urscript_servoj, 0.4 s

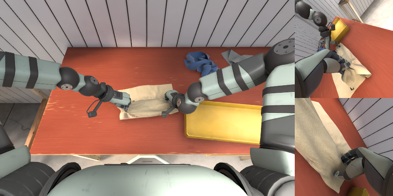R joints 103 25 39 122 29 46 -26, 432 -109 867, 0 0 -100, 97 26 0, 40, tips 12 13 104, 18 65 106, 4 65 105, -11 65 102. L joints 118 39 32 124 9 -6 -101, 374 101 935, 0 0 -100, -8 100 0, 0, tips 13 -41 104, 20 -46 107, 3 -40 106, -11 -38 102. Torso joints 801. Base. Head 0 62. Camera 119 0 1515, 47 0 -88, 0 -100 0
servoj([1.7956, 0.4393, 0.6882, 2.1265, 0.5115, 0.8030, -0.4562]) # right
rq_move(129) # right
set_thumb([0.012, 0.013, 0.104]) # right
set_index([0.018, 0.065, 0.106]) # right
set_middle([0.004, 0.065, 0.105]) # right
set_ring([-0.011, 0.065, 0.102]) # right
servoj([2.0679, 0.6734, 0.5531, 2.1625, 0.1589, -0.1049, -1.7576]) # left
rq_move(255) # left
set_thumb([0.013, -0.041, 0.104]) # left
set_index([0.020, -0.046, 0.107]) # left
set_middle([0.003, -0.040, 0.106]) # left
set_ring([-0.011, -0.038, 0.102]) # left
set_torso([0.801])
set_base([0.000, 0.000, 0.0000])
set_head([0.0013, 1.0822])

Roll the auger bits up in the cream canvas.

rq_move(175) # right
set_thumb([0.012, 0.020, 0.104]) # right
set_index([0.018, 0.056, 0.106]) # right
set_middle([0.004, 0.057, 0.105]) # right
set_ring([-0.011, 0.057, 0.102]) # right
set_thumb([0.019, -0.078, 0.078]) # left
set_index([0.015, -0.016, 0.090]) # left
set_middle([0.005, -0.026, 0.098]) # left
set_base([0.000, 0.000, -0.0001])
set_head([0.0036, 1.0801])
